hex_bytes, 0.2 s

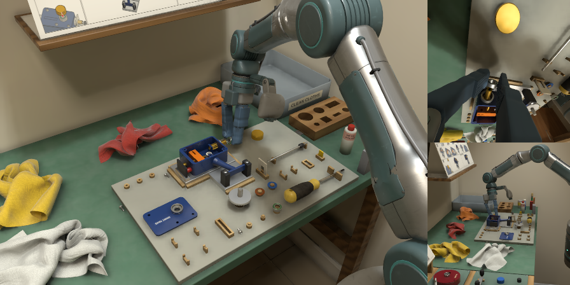R 62 640 859, -11 94 -32, 60 -20 -78, 19. Base. Camera 695, 0 60 80, 100 0 0

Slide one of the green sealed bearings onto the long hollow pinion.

7CE7F7816800800800CAE800800800
